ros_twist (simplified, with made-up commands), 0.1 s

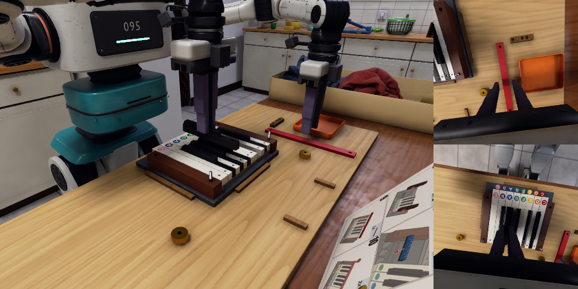R 436 -58 925, -1 -1 -100, 0 100 -1, 10. L 561 202 866, -1 -1 -100, 1 100 -1, 37. Base. Camera 767 -443 1145, -55 70 -46, 79 62 0

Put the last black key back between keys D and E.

right_twist: {linear: {x: 0.011, y: 0.209, z: -0.059}, angular: {x: 0.00, y: 0.00, z: 0.00}}
right_gripper: {position: 0.008}
left_twist: {linear: {x: 0.005, y: 0.000, z: -0.002}, angular: {x: 0.00, y: 0.00, z: 0.00}}
left_gripper: {position: 0.037}
cmd_vel: {linear: {x: 0.000, y: 0.000}, angular: {z: 0.00}}
